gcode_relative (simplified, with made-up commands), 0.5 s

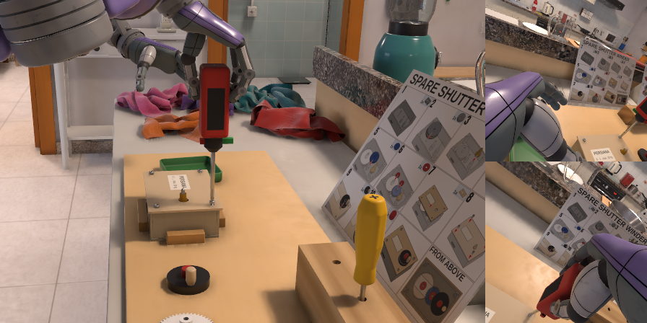R 547 -43 248, -2 1 -100, 100 1 -1, 35, tips 16 20 124, 22 71 126, 4 71 125, -12 71 122. L 493 231 199, 0 -84 -54, -100 0 -1, 85, tips 15 3 125, 21 -97 125, 4 -97 126, -13 -97 122. Base. Camera 414 -905 445, 19 92 -33, 98 -19 3

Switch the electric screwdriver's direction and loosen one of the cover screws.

T1 G91 G1 X0.0 Y0.0 Z0.0 A0.0 B0.0 C0.0 S20.5
T2 G91 G1 X0.0 Y0.0 Z0.0 A0.0 B0.0 C0.0 S84.6
